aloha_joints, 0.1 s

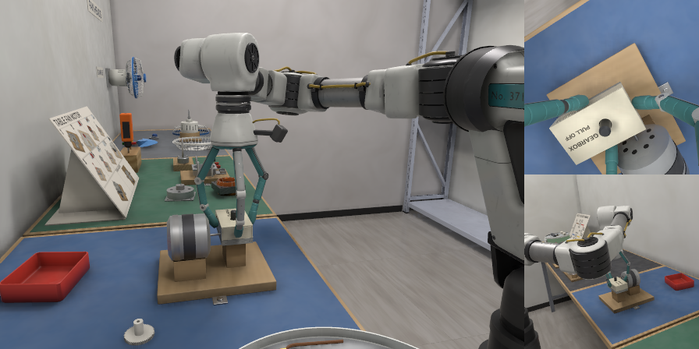R joints 91 58 -74 115 -89 101 -158, 457 -206 99, 0 0 -100, 82 57 0, 60, tips 0 -37 199, 29 17 200, -33 19 199. Torso joints 254. Camera 505 446 357, -14 -96 -24, -99 15 0
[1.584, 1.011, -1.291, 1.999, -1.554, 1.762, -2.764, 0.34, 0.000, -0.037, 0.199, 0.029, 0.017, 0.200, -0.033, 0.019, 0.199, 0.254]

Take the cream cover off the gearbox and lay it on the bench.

[1.587, 1.009, -1.289, 1.998, -1.552, 1.765, -2.763, 0.23, 0.000, -0.008, 0.191, -0.006, -0.003, 0.186, 0.003, -0.002, 0.187, 0.254]
